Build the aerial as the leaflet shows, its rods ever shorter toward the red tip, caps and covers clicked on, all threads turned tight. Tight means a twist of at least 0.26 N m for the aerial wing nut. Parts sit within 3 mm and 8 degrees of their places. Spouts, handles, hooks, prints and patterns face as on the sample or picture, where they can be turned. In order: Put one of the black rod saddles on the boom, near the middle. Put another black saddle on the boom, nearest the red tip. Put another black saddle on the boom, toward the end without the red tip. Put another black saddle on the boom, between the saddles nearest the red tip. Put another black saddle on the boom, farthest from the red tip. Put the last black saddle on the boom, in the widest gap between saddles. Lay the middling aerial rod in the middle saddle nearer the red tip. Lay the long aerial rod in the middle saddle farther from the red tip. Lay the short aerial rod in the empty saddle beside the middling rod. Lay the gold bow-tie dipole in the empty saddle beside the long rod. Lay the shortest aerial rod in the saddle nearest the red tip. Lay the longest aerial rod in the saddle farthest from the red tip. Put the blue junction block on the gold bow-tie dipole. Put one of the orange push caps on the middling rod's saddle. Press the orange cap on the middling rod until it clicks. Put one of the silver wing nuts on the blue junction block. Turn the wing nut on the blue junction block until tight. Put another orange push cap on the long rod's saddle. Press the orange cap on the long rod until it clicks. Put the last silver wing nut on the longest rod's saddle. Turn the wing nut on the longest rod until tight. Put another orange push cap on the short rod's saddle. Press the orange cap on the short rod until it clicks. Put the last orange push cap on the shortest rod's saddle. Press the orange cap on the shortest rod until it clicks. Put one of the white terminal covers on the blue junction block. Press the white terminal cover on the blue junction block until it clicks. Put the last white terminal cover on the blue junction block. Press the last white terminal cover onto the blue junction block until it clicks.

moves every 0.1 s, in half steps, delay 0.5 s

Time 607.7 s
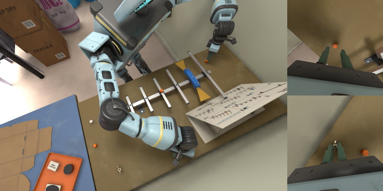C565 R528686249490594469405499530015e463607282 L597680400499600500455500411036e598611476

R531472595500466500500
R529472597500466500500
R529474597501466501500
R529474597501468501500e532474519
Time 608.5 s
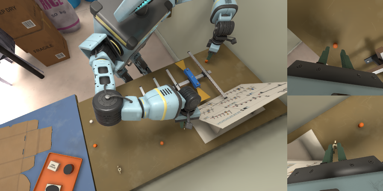C565 R540670288506594467402500480015e467597286 L597680400499600500455500411036e598611476

R527480597
R527480597e561480549
R528482598e559480554
R528484598e558484558
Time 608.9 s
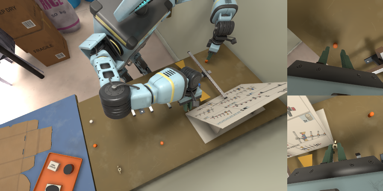C565 R546665309512594469408499461015e476591292 L597680400499600500455500411036e598611476

R526490591e554490557
R523496583e548498551
R516506562e536502540
R511514541e526506528
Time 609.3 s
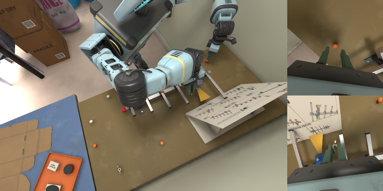C565 R552660330513594469408499460015e489587302 L598680400499600500455500411036e598611476

R506510520e513506512
Re503502503
hold
hold
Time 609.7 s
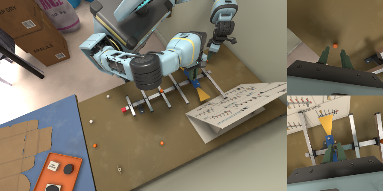C565 R557658349512594469408499460015e500586314 L598680400499600500455500411036e598611476

hold
hold
hold
R500500497
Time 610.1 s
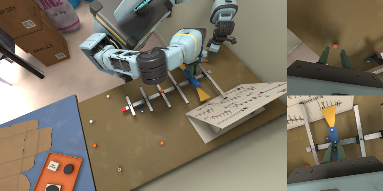C565 R559660353513594469408499460015e502587316 L597680400499600500455500411036e598611476

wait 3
R499506501501500501500
R499514501
R500516500
R500514500
R500514500
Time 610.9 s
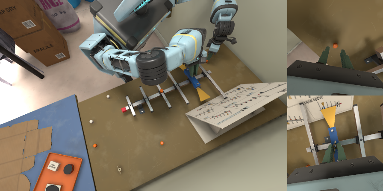C565 R559660353512594469408499460015e502587315 L598680400499600500455500411036e598611476

R500514500
R500510500
hold
hold
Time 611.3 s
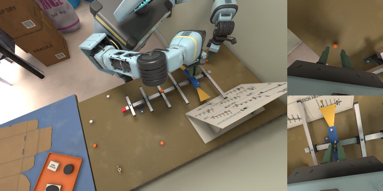C565 R558663353512595470408499460015e503589315 L598680400499600500455500411036e598611476

R500504500499500501521
R500502500501502501500
R500500500511510503500
R499498499518518504500
R499500499521522504500
R500502500523522505500
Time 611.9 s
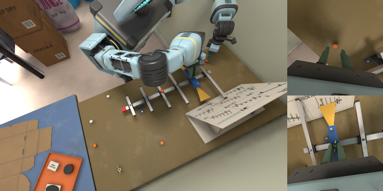C565 R558664353512594469408499460015e503589316 L597680400499600500455500411036e598611476

R500500500523522505500
R500500500523522505500
R500500500523522505500
R500500500520520505500
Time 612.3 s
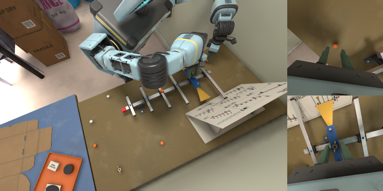C565 R558664353506598479404500471036e502592312 L597680400499600500455500411036e598611476

R500500500511512503500
Re499498499
hold
R501500501500500500464
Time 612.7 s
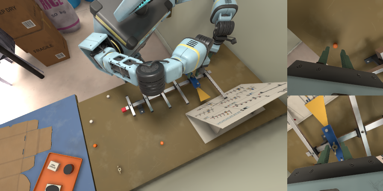C565 R558664353501600494401500485036e500596308 L597680400499600500455500411036e598611476

hold
R500500500
hold
hold
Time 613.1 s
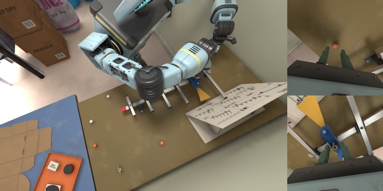C565 R558664353499600501400499493036e499597307 L598680400499600500455500411036e598610476

hold
hold
R500502500500508500500
R500502500500546500500
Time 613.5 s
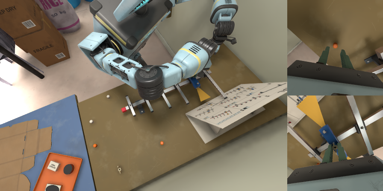C565 R558664353499600501400499493016e499597307 L598680400499600500455500411036e598611476

R500502500500586500500e497482506
R500502500500606500500
R500502500500610500500
R500502500500610500500e497478509
R500502500500610500500
R500502500500610500500
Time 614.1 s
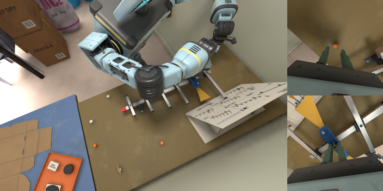C565 R558664353499600501401499517016e499595307 L597680400499600500455500411036e598611476

R500502500500610500500e498472514
R500502500500610500500
R500502500500602500500
R500502500500564500500
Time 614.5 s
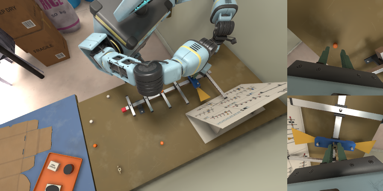C565 R558665353499600501445498584016e499591309 L597680400499600500455500411036e598611476

hold
hold
hold
R500502500500500500516
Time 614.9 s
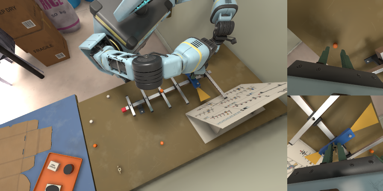C565 R558665353499600501533499594016e498585312 L597680400499600500455500411036e598611476

hold
hold
hold
R500486500
